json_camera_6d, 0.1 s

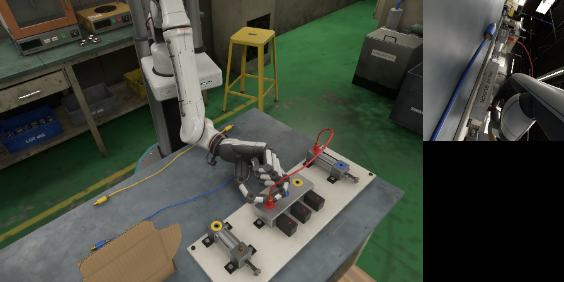R 147 152 711, 23 82 -53, 96 -28 -1, 0, tips 20 53 154, 26 79 158, 9 64 89, -14 61 80, -31 59 72. Base. Camera 1476, -6 -75 -65
{"arm": {"position": [0.147, 0.152, 0.711], "rotation": [0.160, 0.502, 0.850, 0.960, -0.281, -0.014], "gripper": 0.000, "thumb": [0.020, 0.053, 0.154], "index": [0.026, 0.079, 0.158], "middle": [0.009, 0.064, 0.089], "ring": [-0.014, 0.061, 0.080], "little": [-0.031, 0.059, 0.072]}, "base": [0.000, 0.000, 0.000]}

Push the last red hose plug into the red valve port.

{"arm": {"position": [0.147, 0.157, 0.718], "rotation": [0.142, 0.499, 0.855, 0.964, -0.267, -0.004], "gripper": 0.001, "thumb": [0.028, 0.076, 0.142], "index": [0.031, 0.055, 0.141], "middle": [0.009, 0.064, 0.089], "ring": [-0.014, 0.061, 0.079], "little": [-0.030, 0.059, 0.072]}, "base": [0.000, 0.000, 0.000]}
